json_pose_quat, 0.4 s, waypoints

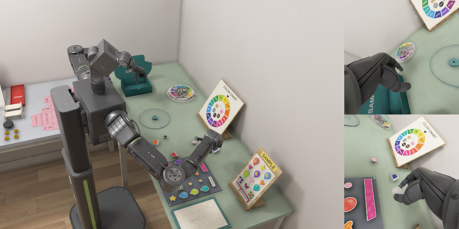R 518 -320 117, 0 1 -100, 82 57 0, 9, tips 13 23 104, 13 52 105, 5 38 53, -8 36 47, -19 35 43. L 416 322 197, 0 0 -100, -100 0 0, 23, tips 12 -14 105, 12 -64 106, 5 -36 62, -9 -34 55, -18 -33 50. Base. Camera -271 -1152 1265, 41 65 -64, 86 -50 5
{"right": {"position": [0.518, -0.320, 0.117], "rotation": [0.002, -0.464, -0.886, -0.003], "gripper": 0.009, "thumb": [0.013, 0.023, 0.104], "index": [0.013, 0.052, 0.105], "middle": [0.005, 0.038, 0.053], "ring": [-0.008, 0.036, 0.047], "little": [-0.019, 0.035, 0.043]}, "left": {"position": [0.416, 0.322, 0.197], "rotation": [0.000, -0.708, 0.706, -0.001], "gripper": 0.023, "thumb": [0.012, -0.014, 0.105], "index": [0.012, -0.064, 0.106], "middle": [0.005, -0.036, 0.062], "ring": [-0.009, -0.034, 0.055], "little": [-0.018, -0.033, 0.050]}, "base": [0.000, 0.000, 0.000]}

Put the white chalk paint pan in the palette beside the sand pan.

{"right": {"rotation": [0.000, -0.469, -0.883, 0.000], "gripper": 0.000, "thumb": [0.014, 0.034, 0.101], "index": [0.015, 0.041, 0.102], "little": [-0.018, 0.034, 0.043]}, "left": {"rotation": [-0.004, -0.709, 0.705, -0.001], "gripper": 0.024, "middle": [0.005, -0.037, 0.062]}, "base": [0.000, 0.009, 0.170]}
